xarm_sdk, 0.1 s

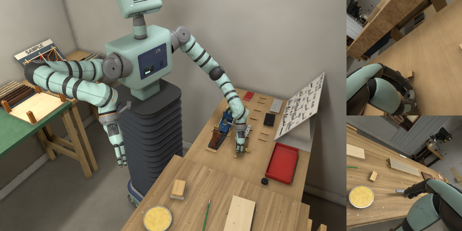R 397 -466 420, 0 0 -100, 87 -50 0, 81, tips 13 -10 103, 18 89 104, 3 90 105. L 515 158 17, -1 0 -100, -70 71 1, 14, tips 13 -25 104, 20 -52 105, 5 -52 105. Base. Camera 972 -768 1081, -55 54 -63, 72 69 -5
right.set_servo_cartesian([397.4, -466.4, 419.8, 180.0, -0.3, 60.2])
right.set_gripper_position(850)
right.move_thumb(12.6, -10.4, 103.3)
right.move_index(17.8, 89.0, 104.3)
right.move_middle(3.4, 89.6, 105.3)
left.set_servo_cartesian([514.5, 158.2, 17.4, 179.7, -0.3, -135.3])
left.set_gripper_position(152)
left.move_thumb(13.3, -25.2, 104.2)
left.move_index(20.4, -52.0, 105.2)
left.move_middle(5.3, -52.4, 105.2)
base.move(0.0, 0.0, 0.0)

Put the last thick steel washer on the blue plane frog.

right.set_servo_cartesian([397.2, -466.3, 419.9, 180.0, -0.4, 60.2])
left.set_servo_cartesian([514.5, 158.0, 17.5, 179.7, -0.3, -135.3])
left.set_gripper_position(0)
left.move_thumb(13.3, -35.0, 101.2)
left.move_index(19.1, -45.3, 103.4)
left.move_middle(5.3, -46.4, 103.4)
base.move(0.0, -0.1, 0.0)
